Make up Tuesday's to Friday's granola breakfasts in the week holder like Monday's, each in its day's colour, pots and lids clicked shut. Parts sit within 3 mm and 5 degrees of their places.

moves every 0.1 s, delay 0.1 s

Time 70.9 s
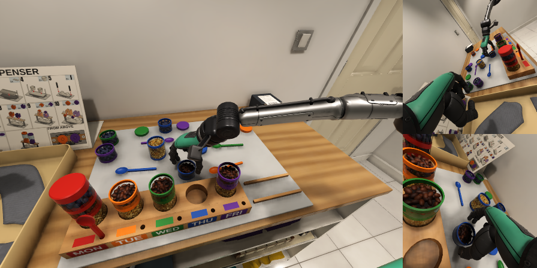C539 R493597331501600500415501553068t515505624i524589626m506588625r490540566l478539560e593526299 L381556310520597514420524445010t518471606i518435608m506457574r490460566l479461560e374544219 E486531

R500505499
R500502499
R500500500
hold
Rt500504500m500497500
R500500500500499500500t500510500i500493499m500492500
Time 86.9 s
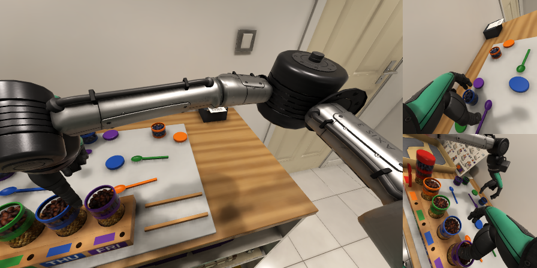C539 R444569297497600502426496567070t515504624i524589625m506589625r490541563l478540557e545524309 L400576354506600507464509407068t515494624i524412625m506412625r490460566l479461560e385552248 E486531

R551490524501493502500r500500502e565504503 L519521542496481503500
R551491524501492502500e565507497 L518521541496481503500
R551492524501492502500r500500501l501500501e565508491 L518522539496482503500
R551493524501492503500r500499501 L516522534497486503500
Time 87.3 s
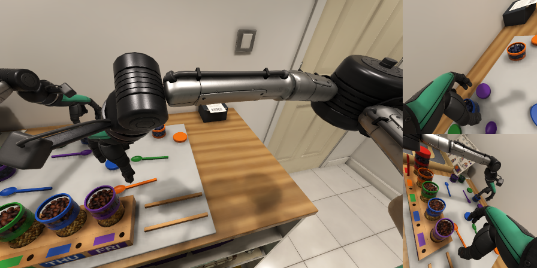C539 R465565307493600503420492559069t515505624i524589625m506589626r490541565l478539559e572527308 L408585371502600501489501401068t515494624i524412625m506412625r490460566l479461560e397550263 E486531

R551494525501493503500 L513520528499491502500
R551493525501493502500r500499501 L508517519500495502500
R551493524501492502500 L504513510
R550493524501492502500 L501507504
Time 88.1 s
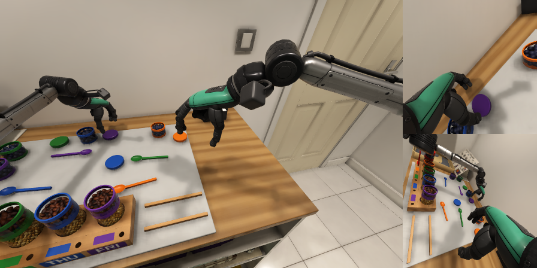C539 R504560325485599504410485541069t515505624i524589625m506589626r490540566l479540559e609534287 L412592379500600500497500400068t515494624i524412625m506412625r490460566l479461560e407551271 E486531

R551493525502492502500
R551494525501492502500
R551494525501492502500
R551493525501492502500
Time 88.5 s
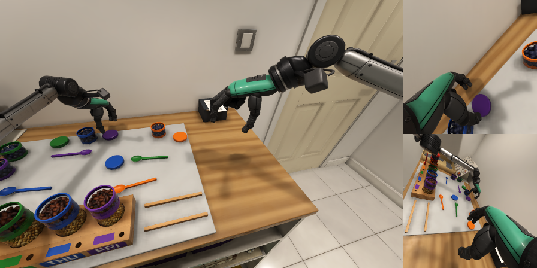C539 R525557335481598504407481531069t515505624i524589625m506589626r490540566l479540559e617535275 L412592379500600500497500400068t515494624i524412625m506412625r490460566l479461560e407551271 E486531

R551494525502492502500
R551494525502492502500
R550495524501493502500
R550496524501494502500
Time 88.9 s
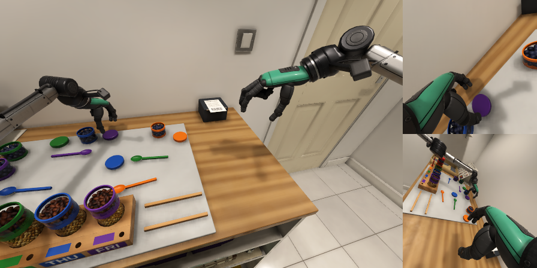C539 R549554346477597503405476519069t515505624i524589625m506589626r490540566l479540559e619536272 L412592379500600500497500400068t515494624i524412625m506412625r490460566l479461560e407551271 E486531

R548498523501495501500
R542501520501496500500
R534504517e495498509
R522506511e497498505 L500500499
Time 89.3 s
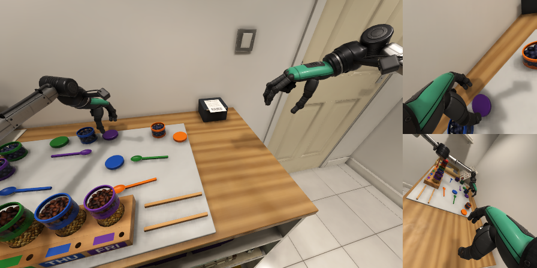C539 R566555354475597503404475513069t515505624i524589625m506589626r490540566l479540559e618536275 L412592379500600500498500400068t515494624i524412625m506412625r490460566l479461560e407551271 E486531

R513506506e499499501
R506505502
R502502501 L500499500
hold
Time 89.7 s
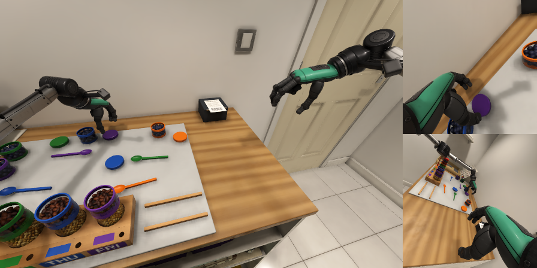C539 R570557355475597503404475513069t515505624i524589625m506589626r490540566l479540559e617536275 L412593379500600500497500400068t515494624i524412625m506412625r490460566l479461560e406551271 E486531

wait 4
R499499500
hold
hold
hold
L500505497
L500511494
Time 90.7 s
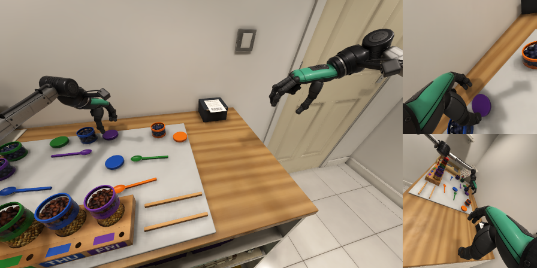C539 R569557356475597503404475513069t515505624i524589625m506589626r490540566l479540559e617536276 L412593379500600500497500400068t515494624i524412625m506412625r490460566l479461560e406551271 E486531

L500517493
L500519494
L501517496
L500512498
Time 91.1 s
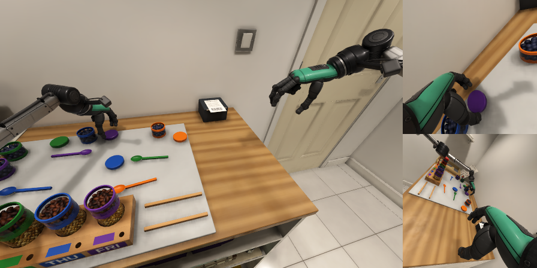C539 R569557356475597503404475513069t515505624i524589625m506589626r490540566l479540559e617536276 L412600377500600500497500400068t515494624i524412625m506412625r490460566l479461560e404555268 E486531

L500505500
hold
hold
hold
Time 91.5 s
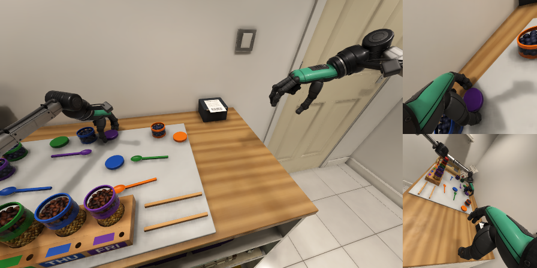C539 R569557356475597503404475513069t515505624i524589625m506589626r490540566l479540559e617536276 L412602377500600500497500400068t515494624i524412625m506412625r490460566l479461560e405556268 E486531

E502500
E518500
E547500
E582500
E611500
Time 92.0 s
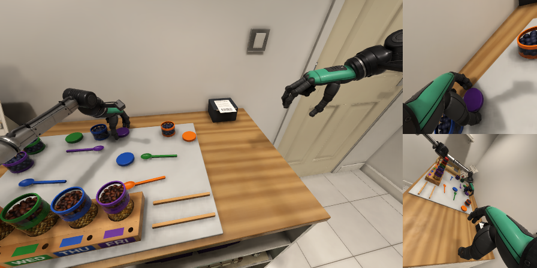C539 R587557344476597506407475527069t515505624i524589625m506589626r490540566l479540559e623536259 L434602388500600500483500401068t515494624i524412625m506412625r490460566l479461560e411556282 E494531

E625500
E621500
E598500
E563500
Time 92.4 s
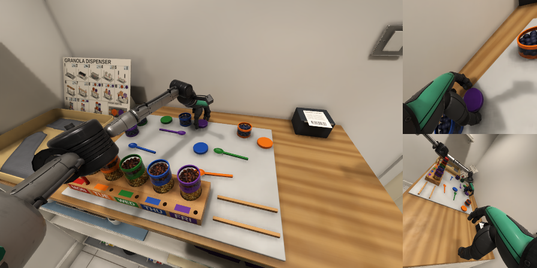C539 R632557290482597517430475567069t515505624i524589625m506589626r490540566l479540559e623536197 L518602400500600500439500421068t515494624i524412625m506412625r490460566l479461560e447556317 E522531

hold
hold
hold
hold
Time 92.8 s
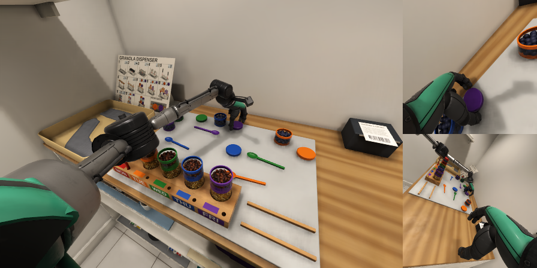C538 R638557275484597519438475574069t515505624i524589625m506589626r490540566l479540559e619536184 L536602397500600500431500428068t515494624i524412625m506412625r490460566l479461560e458556322 E529531

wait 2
L500500500500499500500t500496500i500503500m500503500
L500500500500498500500t500491500i500509500m500508500
Lt500487500i500512500m500512500
L500500499500499500500t500488500i500512500m500512500
L500500499500498500500t500501500i499500500m500505500
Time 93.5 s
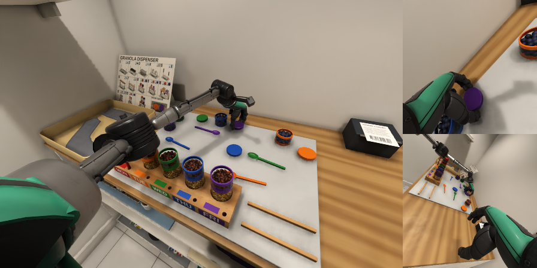C538 R638557275484597519438475575069t515505624i524589625m506589626r490540566l479540559e619536184 L537602397500600500432500427054t515488624i524419625m506419625r490460566l479461560e458556322 E529531

L499498500t502480497i499508499m500507498r500500498l500500498
L499491500t504460489i498517496m500516494r500500497l500500497
L499481500500499500500t506446479i498526493m499524491r500500497
L496467500500496500500t505449480r500500497l501500497
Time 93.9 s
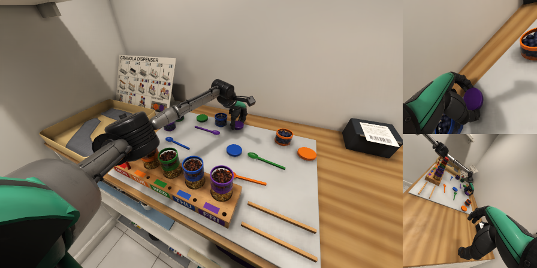C538 R638557275484597519438475575069t515505624i524589625m506589626r490540566l479540559e619536184 L537601397500600500433500426051t515486624i524421625m506421625r490460565l479461558e457556322 E529531

L491457501500493500500t505448479i497529493m499527491r500500497
L482453502500488500500r500500497l501499498e485480504
L474457502500484500500r500500497l500500498e479481503
L463465503500482500500
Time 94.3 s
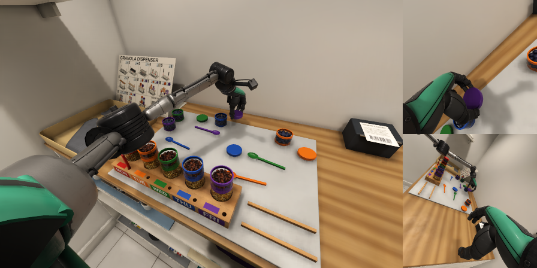C538 R638557275484597519438475575069t515505624i524589625m506589626r490540566l479540559e619536184 L533586397500600500441500419049t514485624i525421625m505421625r490460561l479461555e454550324 E529531

L457475503499482500500t506448478r500499497l500500498
L452484503499481500500
L450491503500481500500
L448497503500482501500r500499498l500499499
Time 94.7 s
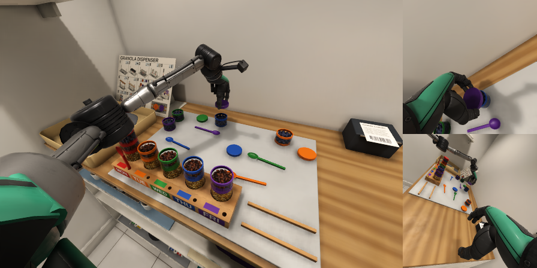C538 R638557275484597519438475575069t515505624i524589625m506589626r490540566l479540559e619536184 L514574399501600500467500406049t514485624i525421625m505421625r490459558l479460553e438546323 E529531

L448500503499482501500
L448503503499482501500
L449504503500481500500r499499499l500499499e471497491
L449504503500481500500
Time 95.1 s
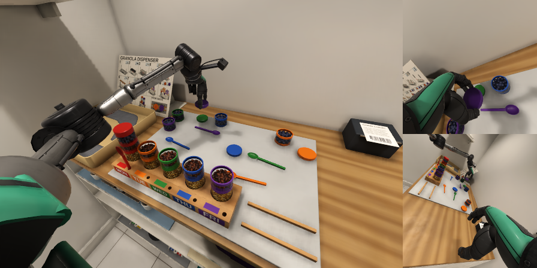C538 R638557275484597519438475575069t515505624i524589625m506589626r490540566l479540559e619536184 L492575400500600500492500400049t514485624i525421625m505421625r490459556l478459552e426546320 E529531

L449505502500482500500
L449506503500483501500
L450508503500484501500
L456509502499487501500
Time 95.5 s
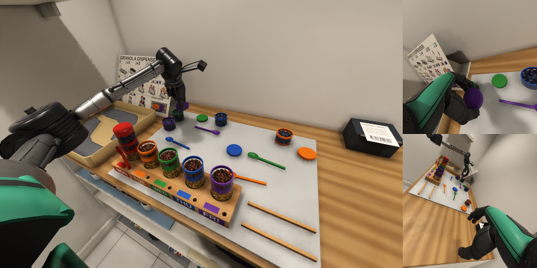C538 R638557275484597519438475575069t515505624i524589625m506589626r490540566l479540559e619536184 L472577402500600500518500402049t514485624i525421625m505421625r490458556l478459551e416546316 E529531

L465510502499492500500
L477510501
L486509501500499500500
L494506500
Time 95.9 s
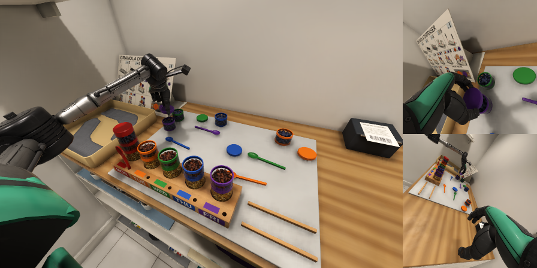C538 R638557275484597519438475575069t515505624i524589625m506589626r490540566l479540559e619536184 L459581402501600499528499404049t514485624i525421625m505421625r490458556l478459551e411546313 E529531

hold
hold
hold
L502508499
L503516498
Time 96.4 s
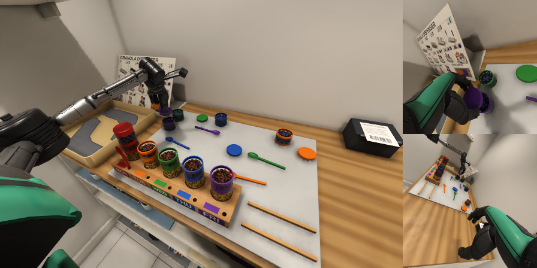C538 R638557275484597519438475575069t515505624i524589625m506589626r490540566l479540559e619536184 L458582403500600499528499404049t514485624i525421625m505421625r490458556l478459551e411546313 E529531

L502521498
L501518499
L500515499
L500512500
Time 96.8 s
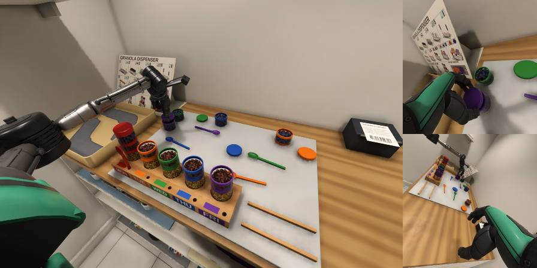C538 R638557275484597519438475575069t515505624i524589625m506589626r490540566l479540559e619536184 L458590402500600499528499404049t514485624i525421625m505421625r490458556l478459551e411548312 E529531

L500513500
L500515500
L500519499e500501500
L500523500
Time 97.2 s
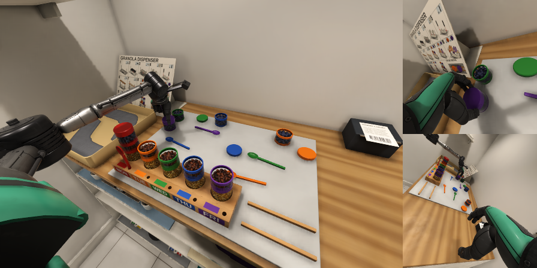C538 R638557275484597519438475575069t515505624i524589625m506589626r490540566l479540559e619536184 L459593403501600500528500404049t514485624i525421625m505421625r490458556l478459551e411549313 E529531

L500523500
L500521499498500501500
L500515499
R499500504 L500509500
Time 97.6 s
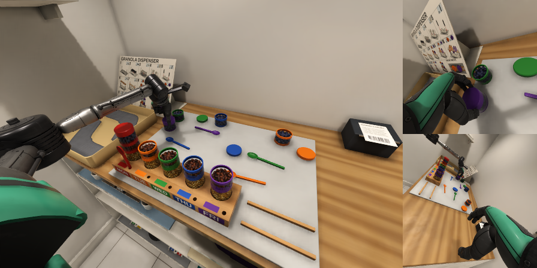C538 R638557275484597519438475575069t515505624i524589625m506589626r490540566l479540559e619537185 L458594404501600502529502404049t514485624i525421625m505421625r490458556l478459551e410549313 E529531

L500501500
L500493499
L500489499
L500487500
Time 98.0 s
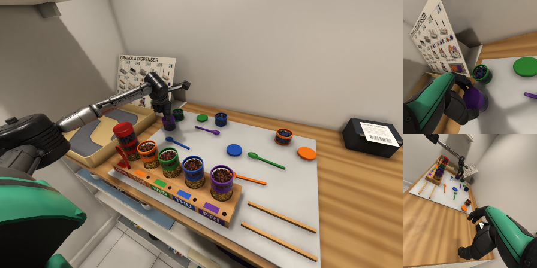C538 R638557275484597519438475575069t515505624i524589625m506589626r490540566l479540559e619536183 L458592402500600500528500404049t514485624i525422625m505421625r490458556l478459551e410548312 E529531

hold
hold
L500499500
hold
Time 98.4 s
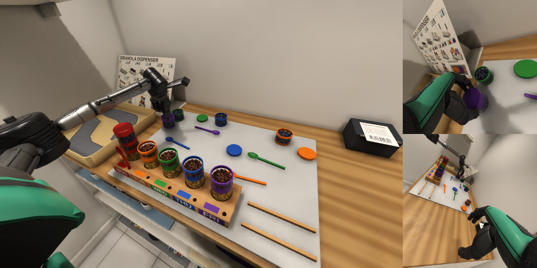C538 R638557275484597519438475575069t515505624i524589625m506589626r490540566l479540559e619536184 L458589402500600500528500404049t514485624i525422625m505421625r490458556l478459551e410548312 E529531

L501498499
L503491496500501500500
L505484491500502500500
L511479480500508500500
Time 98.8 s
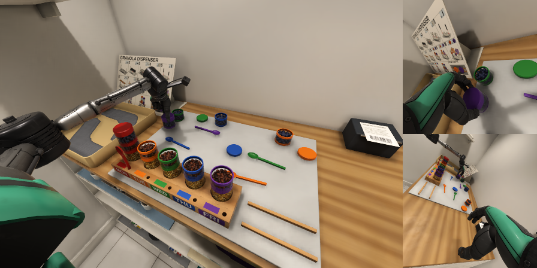C538 R638557275484597519438475575069t515505624i524589625m506589626r490540566l479540559e619536183 L459587401500600500527500404049t514485624i525422625m505421625r490458556l478459551e410547312 E529531

L516480471500513500500
L516482470500517500500
L514486473499519500500
L514489476499521500500
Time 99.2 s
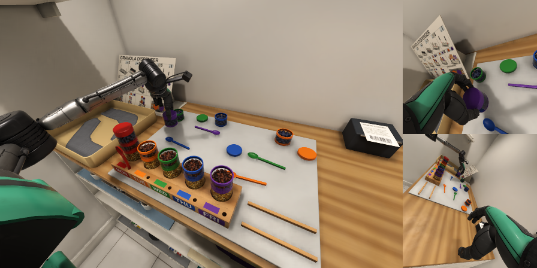C538 R638557275484597519438475575069t515505624i524589625m506589626r490540566l479540559e619536184 L464581392500600500512500401049t514485624i525422625m505421625r490458556l478459551e405545309 E529531

L513490476499521500500
L513491477500520499500
L513491477500520499500
L513491477499520499500
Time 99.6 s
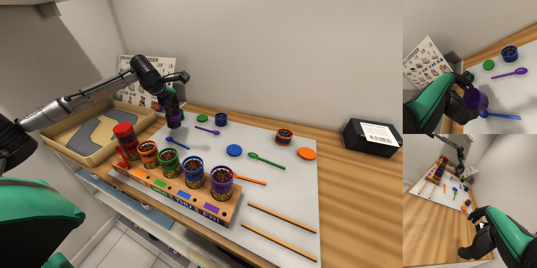C538 R638557275484597519438475575069t515505624i524589625m506589626r490540566l479540559e619536184 L470576381500600500480500402049t514485624i525422625m505421625r490458556l478459551e399542303 E529531

L513490477499520500500
L513491477500520500500
L513492476500520500500
L513492476499520499500
